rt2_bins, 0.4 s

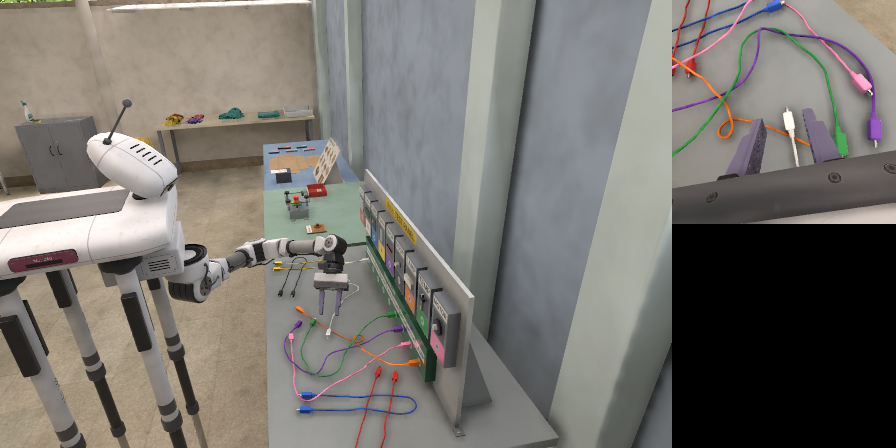R 644 -119 76, -32 -63 -70, -89 46 0, 41. Base. Camera 375 -1157 879, 26 87 -42, 95 -30 -4

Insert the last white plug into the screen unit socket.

0 128 127 127 129 127 127 160 128 128 128
